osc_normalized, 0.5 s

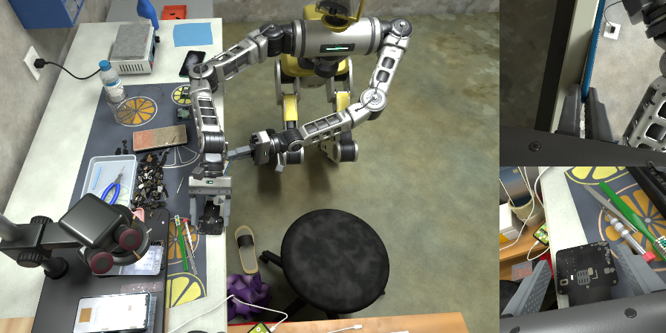R 686 -440 17, 79 -8 -61, -10 -100 0, 76. L 456 -379 1, 27 -96 3, 0 3 100, 7. Camera 1119 -350 858, -59 3 -81, 6 100 -1

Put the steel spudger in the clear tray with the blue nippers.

[-0.010, -0.004, 0.093, 0.006, 0.004, 0.000, -0.38, 0.000, 0.000, 0.000, 0.000, 0.000, 0.000, 0.69]
